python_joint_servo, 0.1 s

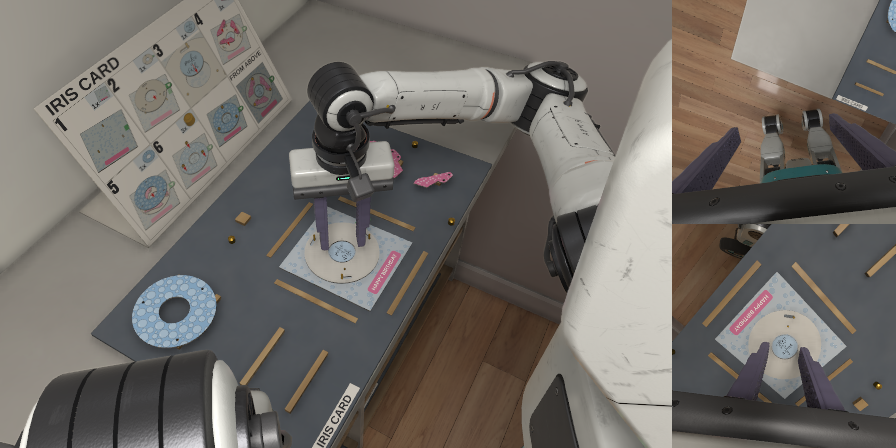R joints -30 74 42 123 -96 107 -74, 302 -449 46, 0 0 -100, 99 12 0, 42. L joints 129 16 -91 93 -52 97 -101, 358 18 270, 0 0 -100, 0 -100 0, 128. Torso joints 294. Base. Camera 292 77 718, 2 -63 -77, -100 -1 -2
right.servo_j([-0.515, 1.298, 0.728, 2.148, -1.671, 1.859, -1.294])
right.gripper.move(0.042)
left.servo_j([2.245, 0.276, -1.585, 1.622, -0.910, 1.698, -1.756])
left.gripper.move(0.128)
torso.move(0.294)
base.move(0.000, 0.000, 0.000)

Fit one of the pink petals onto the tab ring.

right.servo_j([-0.605, 1.298, 0.915, 2.076, -1.637, 1.930, -1.136])
